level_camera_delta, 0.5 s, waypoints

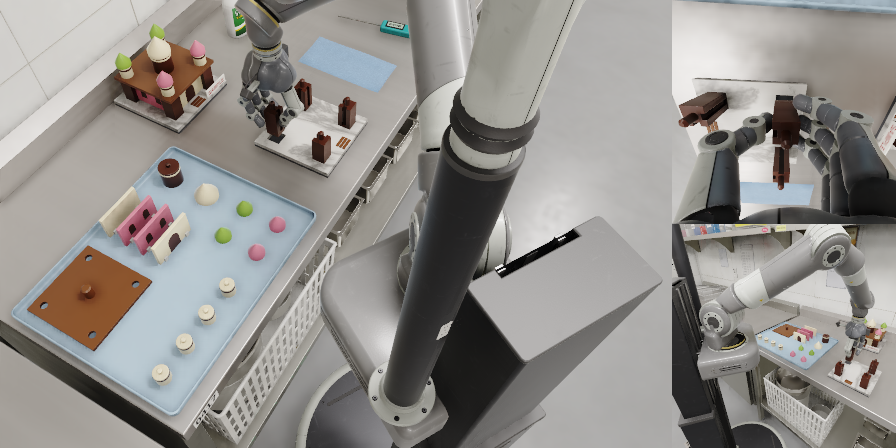R -129 940 939, 0 100 0, -87 0 49, 27, tips 0 -24 176, 30 20 177, 0 26 179, -30 20 177. Base. Camera 1031, 1 83 56, 100 -1 0

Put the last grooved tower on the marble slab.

R500520499500501501485t500505499i500500500m500491497r500500500 B500500500
